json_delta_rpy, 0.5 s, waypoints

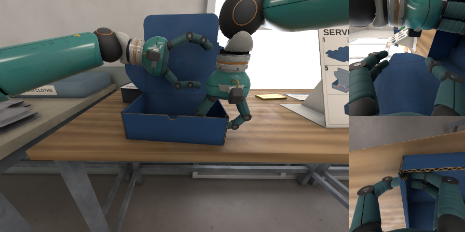R 481 -120 20, 6 0 -100, 13 99 0, 11, tips 0 -13 127, 12 14 131, -12 14 131. L 562 -75 165, 1 -98 -20, -1 20 -98, 79, tips 0 49 146, 12 -48 146, -12 -47 147. Base. Head -1 26. Camera 192 -1 199, 90 -1 -44, -2 -100 0

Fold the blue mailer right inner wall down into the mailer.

{"right": {"position": {"x": 0.1, "y": 0.2, "z": -1.0}, "rotation": {"roll": 0.1, "pitch": 0.0, "yaw": 0.0}, "grip": 0.00, "thumb": {"thumb_x": 0.0, "thumb_y": 9.8, "thumb_z": -4.3}, "index": {"index_x": 0.0, "index_y": -11.9, "index_z": -7.1}, "middle": {"middle_x": 0.0, "middle_y": -11.0, "middle_z": -6.3}}, "left": {"position": {"x": 2.5, "y": -64.0, "z": -20.2}, "rotation": {"roll": -3.2, "pitch": 0.1, "yaw": 0.9}, "thumb": {"thumb_x": 0.0, "thumb_y": 0.2, "thumb_z": 0.1}, "index": {"index_x": 0.0, "index_y": -0.8, "index_z": 0.7}, "middle": {"middle_x": 0.0, "middle_y": -0.8, "middle_z": 0.7}}, "base": {"forward": 0.0, "left": -0.3, "turn_left": 0.0}}
